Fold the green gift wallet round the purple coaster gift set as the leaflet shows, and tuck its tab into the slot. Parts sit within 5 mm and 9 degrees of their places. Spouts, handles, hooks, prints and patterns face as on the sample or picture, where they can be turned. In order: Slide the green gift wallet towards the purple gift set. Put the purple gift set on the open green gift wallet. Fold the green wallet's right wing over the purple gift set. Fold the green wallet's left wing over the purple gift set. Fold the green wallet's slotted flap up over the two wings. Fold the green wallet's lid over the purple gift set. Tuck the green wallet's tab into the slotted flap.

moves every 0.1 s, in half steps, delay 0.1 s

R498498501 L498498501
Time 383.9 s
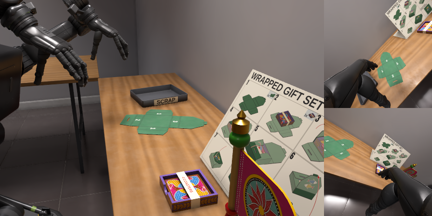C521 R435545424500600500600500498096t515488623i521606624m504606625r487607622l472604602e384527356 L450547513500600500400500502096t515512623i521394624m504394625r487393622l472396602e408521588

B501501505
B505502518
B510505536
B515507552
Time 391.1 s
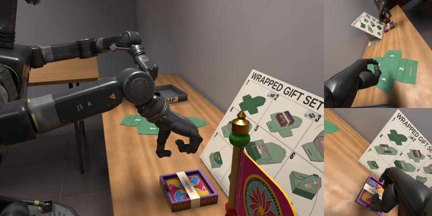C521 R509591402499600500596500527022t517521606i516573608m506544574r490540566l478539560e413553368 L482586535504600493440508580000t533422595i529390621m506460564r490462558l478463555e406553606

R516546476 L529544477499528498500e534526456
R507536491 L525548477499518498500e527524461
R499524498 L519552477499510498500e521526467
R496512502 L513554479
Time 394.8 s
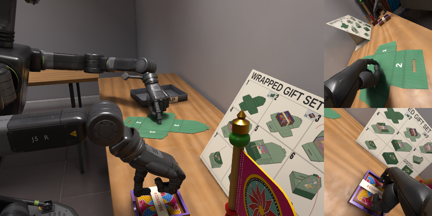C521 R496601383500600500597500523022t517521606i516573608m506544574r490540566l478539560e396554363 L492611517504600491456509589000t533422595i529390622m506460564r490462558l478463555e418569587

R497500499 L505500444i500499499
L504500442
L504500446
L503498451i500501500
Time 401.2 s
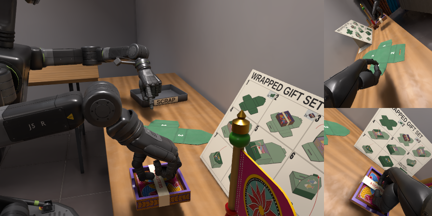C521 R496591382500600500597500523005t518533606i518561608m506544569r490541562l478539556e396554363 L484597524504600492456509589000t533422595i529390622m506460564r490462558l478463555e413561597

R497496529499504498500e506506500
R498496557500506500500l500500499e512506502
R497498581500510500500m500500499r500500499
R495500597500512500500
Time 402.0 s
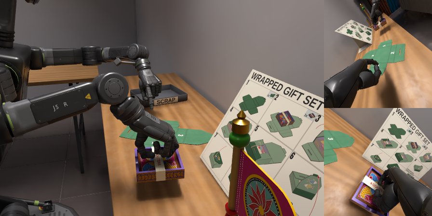C521 R495592408500600500599500512005t518533606i518561608m506544569r490541561l479540556e404554365 L484597524504600492456509589000t533422595i529390622m506460564r490462558l478463555e413561597

R496500606500512500500
R496502606500514500500
R496504606500514500500
R496506606502514499500
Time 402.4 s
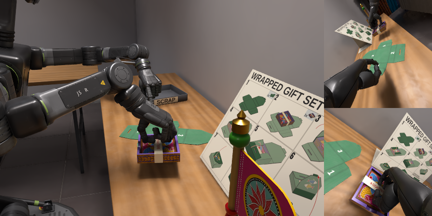C521 R495593429500600500600500503005t518533606i518561608m506544569r490541561l479540556e417553370 L484597524504600492456509589000t533422595i529390622m506460564r490462558l478463555e413561597

R496506606502514499500e583494559
R495508604500514500500e584494567
R497508603500512500500e581494575
R495510604500512500500e578498583
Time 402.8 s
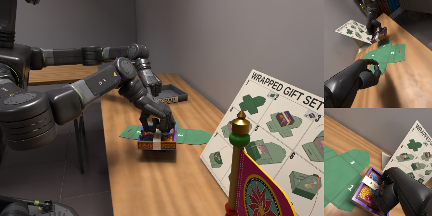C521 R495595450500600500600500493005t518533606i518561608m506544569r490541561l479540556e434552381 L484597524504600492456509589000t533422595i529390622m506460564r490462558l478463555e413561597

R495508604500514500500e574498590
R496508599500514500500e566502592
R497508597500512500500e558502593
R497504575500510500500e541502574
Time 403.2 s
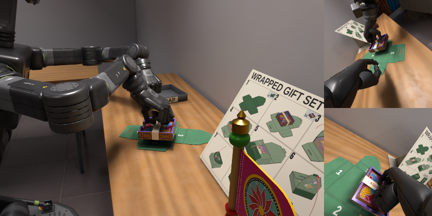C521 R495598471500600500599500484005t518533606i518561608m506544569r490541561l479540556e448552398 L484597524504600492456509589000t533422595i529390622m506460564r490462558l478463555e413561597

R497504549e525502550
R497498525
hold
R498496501499502498500
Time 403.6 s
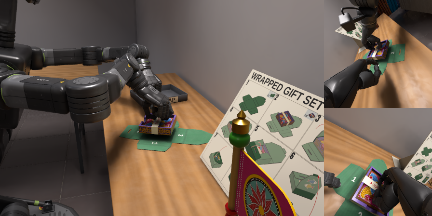C521 R495599482499600500598501479005t518533606i518561608m506544569r490541561l479540556e455552409 L484597524504600492456509589000t533422595i529390622m506460564r490462558l478463555e413561597

hold
hold
hold
hold
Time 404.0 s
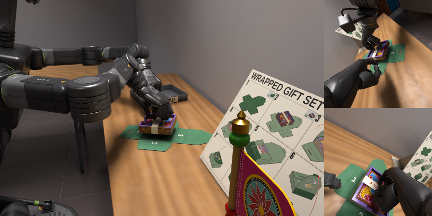C521 R495599482500600500598500478005t518533606i518561608m506544569r490541561l479540556e455552410 L484597524504600492456509589000t533422595i529390622m506460564r490462558l478463555e413561597

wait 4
R498504501
R498510501
R498520501
R498522501
R498520501
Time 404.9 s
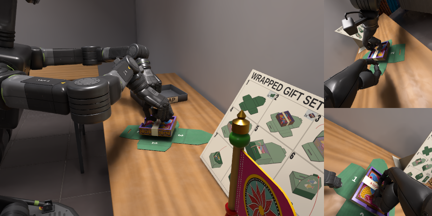C521 R495602482500600500598500478005t518533606i518561608m506544569r490541561l479540556e455553410 L484597524504600492456509589000t533422595i529390622m506460564r490462558l478463555e413561597

R498514501
R498506501
R498504501
hold
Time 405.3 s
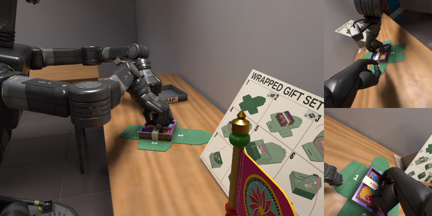C521 R495605482500600500598500479005t518533606i518561608m506544569r490541561l479540556e455555410 L484597524504600492456509589000t533422595i529390622m506460564r490462558l478463555e413561597

hold
Rt500502499i500498499m500500499
Rr500500499l500501499
hold
hold
hold
R497498499
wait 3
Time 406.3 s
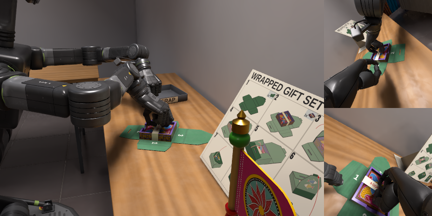C521 R495606482500600500598500479005t518533606i518561608m506544568r490541560l478540555e455556410 L484597524504600492456509589000t533422595i529390622m506460564r490462558l478463555e413561597

Rt500497501i500502500m500500502r500500502l500500502
R498494501t499494502i499506500r500498503
R498490501t500493500i499507500m500500502r500498504
R498484501t499493501i499505500m500500504r500499503l500500502
R497476499502498499500t500495499m500500504
R496466495500496500500r500501502l501499503
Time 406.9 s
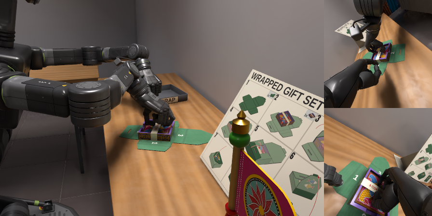C521 R495605482500600499598500478015t517526607i517568608m506544571r490539565l478540557e455555410 L484597524504600492456509589000t533422595i529390622m506460564r490462558l478463555e413561597

R493458488501492502500r500501501
R487464473501484502500l501499501
R480474456500474504500t500501499
R474486444500468506500t500502500e456492425
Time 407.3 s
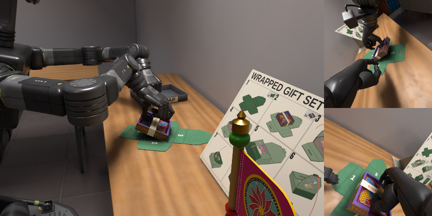C521 R494598480499600500599501484019t517523606i517569608m506544574r490540566l479539560e453553405 L484597524504600492456509589000t533422595i529390622m506460564r490462558l478463555e413561597

R473492440501464508500
R471496436499464507500 L499498498
R472492438499464507500t500501500 L500498496497502499500
R469494437499462507500 L500502489
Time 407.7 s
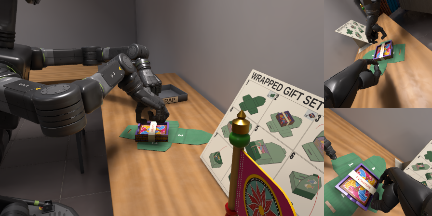C521 R489597467495600499600505508017t517524606i517569608m506544574r490540566l479539560e442552390 L484597524504600492456509589000t533422595i529390622m506460564r490462558l478463555e413561597

R472496438499462507500 L501504482497504499500
R472498438499462507500 L503506477497504497500
R472498438499464507500 L504506474494504496500
R469498437496462506500 L505506476495504498500
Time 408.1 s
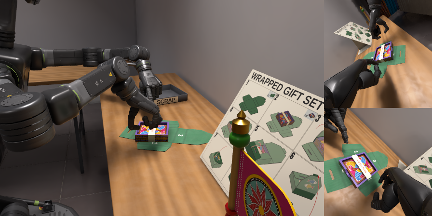C521 R483596455491599496594510534016t517525606i517569608m506544574r490540566l479539560e429553378 L485598520505599490458511590000t533422595i529390622m506460564r490462558l478463555e414562595

R471498441496464506500 L503506475495504498500
R474500442496464506500 L503506475495506498500
R475500445496466506500 L504506479495504498500
R481498458497474503500 L504502483495502498500
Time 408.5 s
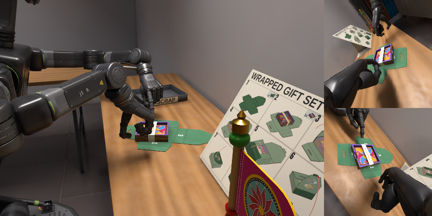C521 R478596442488599491582515556016t517525606i517569608m506544574r490540566l479539560e417553370 L486600515506599486461515591000t533422595i529390622m506460564r490462558l478463555e416565592

R486498471499484503500 L500500489497502497500
R490498487498492501500 L498498496
hold
R498496501
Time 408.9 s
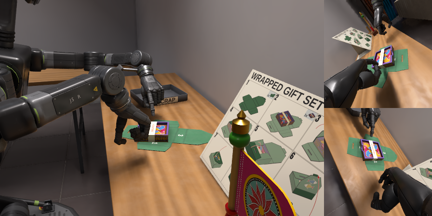C521 R475597435487599489573517566016t517525606i517569608m506544574r490540566l479539560e411554367 L487600512507598484463517591000t533422595i529390622m506460564r490462558l478463555e416567590

R499496503500500500500
hold
R498498501t504502501i500503502m500500501
Rt525515503i499521508m499499515r500499505l500500501
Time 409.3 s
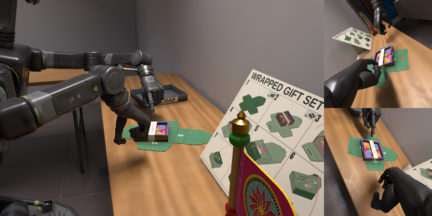C521 R475597435487598488573517566016t517525606i517569608m506544574r490540566l479539560e411554367 L487600512507598484463517591000t533422595i529390622m506460564r490462558l478463555e417567590

Rt543533496i502548506m497529545r498509535l499500514
Rt543550482i504563490m497582543r493552553l493521540
Rt521556469i510549482m499601512r492596529l483564536
Rt496549468i508521488m501574485r495587499l479577511
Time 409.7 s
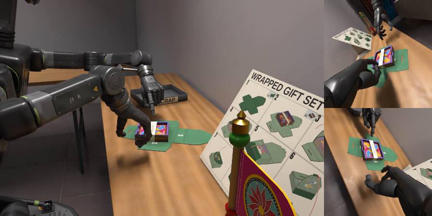C521 R475597435487598488573517566033t567565599i519628609m503598627r486569617l477548592e411554367 L487600512507598484463517591000t533422595i529390622m506460564r490462558l478463555e417567590

Rt488529480i506508492r499547482l488555489
Rt492511492i502502497m501506495
Rt496497506i502494505m500474515r501494504l501503498
Rt493488515i502481516m500420512r503446517l503477512
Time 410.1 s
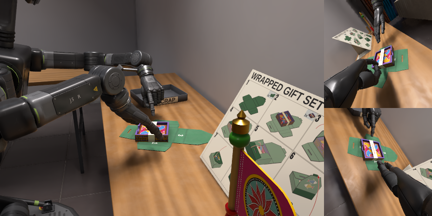C521 R475597435487598488573517566026t559603573i527642599m505647609r483638604l460617591e411554367 L487600512507598484463517591000t533422595i529390622m506460564r490462558l478463555e416567590

Rt485482518i502476519m501398471r506406490l512435505
Rt478483514i502482512m501427443r506416450l517425473
Rt483488506m501474451r503458443l512451451
Rt489495502i500491504r501493468l506486462
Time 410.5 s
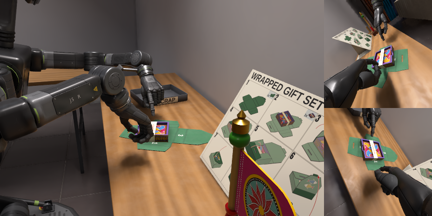C521 R475597435487598488573517566000t539584594i529617618m505540578r489538580l473541582e411554367 L487600512507598484463517591000t533422595i529390622m506460564r490462558l478463555e416567590

Rt497497500i499494503m500500493l502500484
Rt500497501m500501495r500501494l501501495
Rt502496502i499499501
Rt501482517i496499501m500501500r500500498
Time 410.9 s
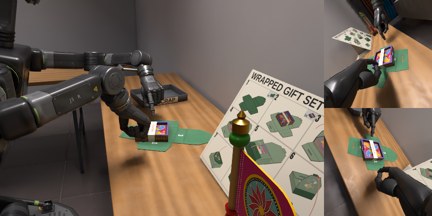C521 R475597435487598488573517566000t534579594i529610621m505540565r490537560l478538555e411554367 L487600512507598484463517591000t533422595i529390622m506460564r490462558l478463555e416567590

Rt495456530i491497502m500501504r500501501l500500501
Rt487432528i491496502m501501506r500502505l501500502
Rt483429512i492496502m501502508l501501504
Rt486452499i495498500m500503506r500501503
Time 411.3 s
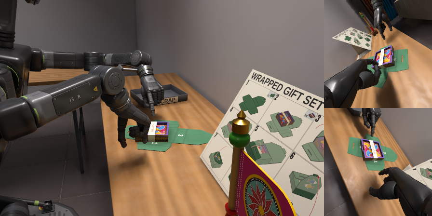C521 R475597435487598488573517566035t526525627i519607623m506541569r490539562l479538556e411554367 L487600512507598484463517591000t533422595i529390622m506460564r490462558l478463555e416567590

Rt492475495i497499500r500500502l500501503
Rm500501501r500500502
Rr500501501
Rr500501501
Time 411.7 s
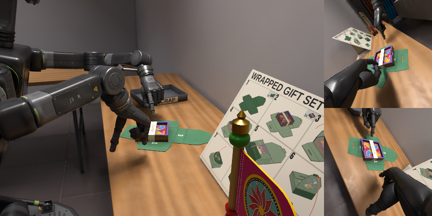C521 R475597435487598488573517566071t515488623i515603624m506544574r490540565l478539559e411554367 L487600512507598484463517591000t533422595i529390622m506460564r490462558l478463555e416567590

R499494503t500510501i500495501 L497498503
R499492509500502500500t500515501i500489501 L499496507
R502486516500506500500t500515498i500489500 L499494513503500501500
R506480524500510500500t500512492i500493498 L498492520
R508478529500514500500t500513484i499492490 L498492527505500502500
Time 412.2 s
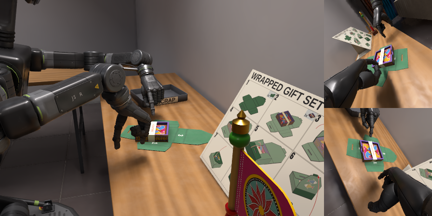C521 R475595437487598489575517564048t515504623i516591626m506544574r490540566l478539560e412553368 L487600513506599485463516591000t533422595i529390622m506460564r490462558l478463555e416566590

R508480536499518498500t500510486i500488483 L500492530505500502500e499484507
R510486539501520497500t501510491i501490485 L500490530505500502500
R511492543502520495500t500504497i501491492 L498490531505500502500
R510498546502522495500t501504499i501497498 L497488529
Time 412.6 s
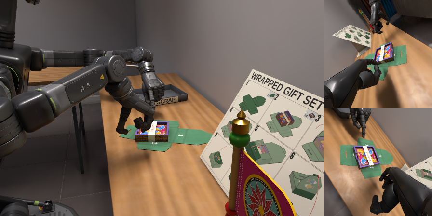C521 R478592444486599491582516555027t516518607i516577609m506544574r490540566l478539560e419553371 L487599519505599488462513592000t533422595i529390622m506460564r490462558l478463555e416564592

R510500546501522493500t500502499i500497499e539492525 L499490529505502502500
R510502546501524493500i500498499 L499492524
R512500545501524493500t500499500 L499492518503500501500
R510502546502524495500t500499500 L498494512
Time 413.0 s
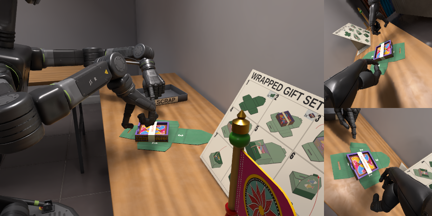C521 R481593453490599494591512541022t516521606i517573607m506544574r490540566l478539560e426552376 L488597525504600491463510592000t533422595i529390622m506460564r490462558l478463555e415562594

R512502545502522495500t500502499i500497499m500500498r500500499l500500499
R510502546502522495500t500499500i500499500m500500501r500500501l501500500
R512502545501524493500t500501500i500501501m500500501
R510502546501524493500m500500501r500500501
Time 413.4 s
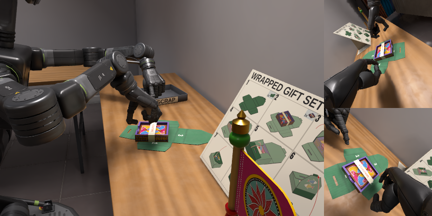C521 R484594462492600497596508526022t516521606i517571607m506544574r490540566l479539559e435552382 L488597526504600492462509592000t533422595i529390622m506460564r490462558l478463555e415562594

R510502546501524493500
R510502546502524495500
R512502545502524495500
R512502545500522494500e539494553
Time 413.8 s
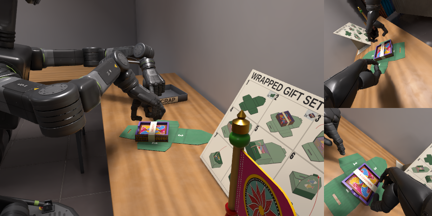C521 R486595471496600499600504509022t516522606i517573608m506544574r490540566l479539560e443552391 L488597526504600492462509592000t533422595i529390622m506460564r490462558l478463555e415562594

R511504541500520494500
R506510534500516496500
R503520523501512497500
R500524511
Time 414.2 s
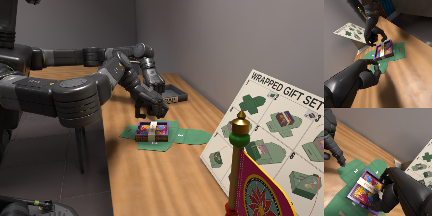C521 R489597479499600500600501496021t516522606i517573608m506544574r490540566l479539560e450551401 L488597526504600492462509592000t533422595i529390622m506460564r490462558l478463555e415562594

R499522503
R498518501
R498510501
hold
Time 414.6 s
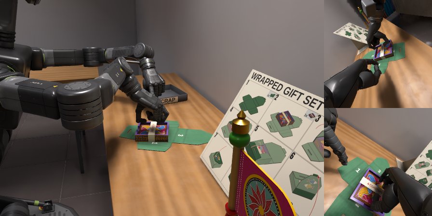C521 R489601480500600500600500494022t516522606i517573608m506544574r490540566l479539560e451554403 L488597526504600492462509592000t533422595i529390622m506460564r490462558l478463555e415562594

hold
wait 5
R498504501
R498510501
R498520501
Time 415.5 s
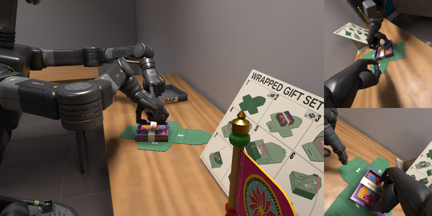C521 R489602480500600500600500494022t516522606i517573608m506544574r490540566l479539560e451554403 L488597526504600492462509592000t533422595i529390622m506460564r490462558l478463555e415562594

R498524501
R498522501
R498516501
R498508501
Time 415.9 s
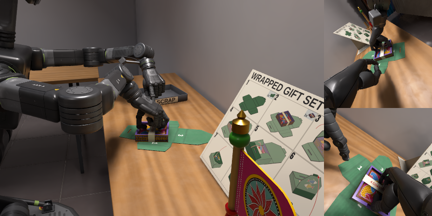C521 R489607480500600500600500494022t516522606i517573608m506544574r490540566l479539560e451556403 L488597526504600492462509592000t533422595i529390622m506460564r490462558l478463555e415562594

hold
R498500501
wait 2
Rt501505500i500495500
Rt501509500i501492500
